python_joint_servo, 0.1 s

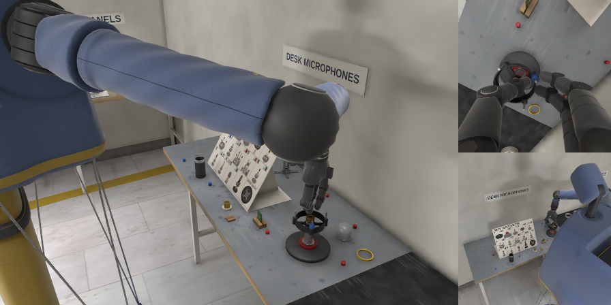R joints 70 67 -86 104 -73 -10 104, 670 -476 137, 5 7 -100, 93 37 7, 10, tips 0 -18 176, 15 18 178, -15 11 175. Torso joints 872. Base. Camera -54 -1106 797, 50 74 -45, 82 -57 -3
arm.servo_j([1.224, 1.165, -1.504, 1.824, -1.280, -0.175, 1.810])
arm.gripper.move(0.010)
arm.move_thumb(0.000, -0.018, 0.176)
arm.move_index(0.015, 0.018, 0.178)
arm.move_middle(-0.015, 0.011, 0.175)
torso.move(0.872)
base.move(0.000, 0.000, 0.000)

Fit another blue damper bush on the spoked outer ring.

arm.servo_j([1.233, 1.167, -1.497, 1.835, -1.296, -0.168, 1.804])
arm.gripper.move(0.019)
arm.move_thumb(0.000, -0.022, 0.176)
arm.move_index(0.015, 0.021, 0.178)
arm.move_middle(-0.015, 0.019, 0.178)
